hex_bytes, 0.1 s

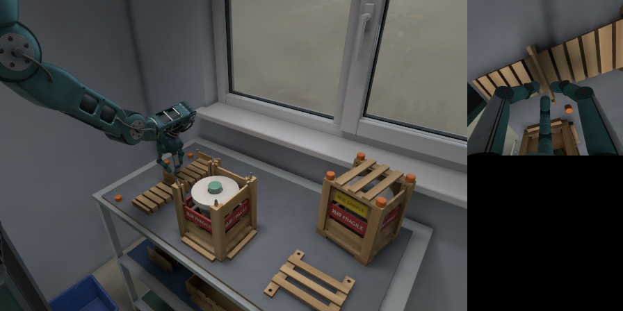R -253 672 985, 2 100 -1, 100 -2 -1, 21, tips 0 -19 153, 16 9 153, -16 9 152. Base. Camera 775, -2 53 85, 100 4 0

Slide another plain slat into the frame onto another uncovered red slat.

7FF7ED80E8137F584BDB2800800800800800800800800800800800800
